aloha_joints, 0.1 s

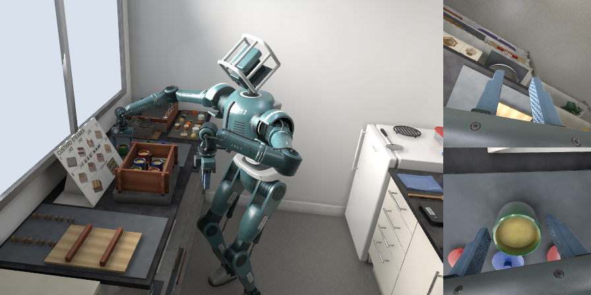R joints 72 67 -88 63 -90 74 -68, 466 -553 855, 0 0 -100, 89 -45 0, 74. L joints 95 59 -78 101 96 -106 21, 448 302 1087, 0 0 -100, 37 93 0, 34. Torso joints 415. Base. Camera 1108 1330 1838, -52 -73 -44, -83 55 6
[1.663, 1.030, -1.357, 1.763, 1.679, -1.850, 0.374, 0.31, 1.250, 1.177, -1.533, 1.094, -1.563, 1.286, -1.190, 0.67, 0.415, 0.000, 0.000, 0.000]

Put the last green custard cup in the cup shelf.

[1.663, 1.030, -1.357, 1.763, 1.679, -1.850, 0.374, 0.31, 1.235, 1.176, -1.532, 1.091, -1.558, 1.263, -1.194, 0.41, 0.415, 0.000, 0.000, 0.000]
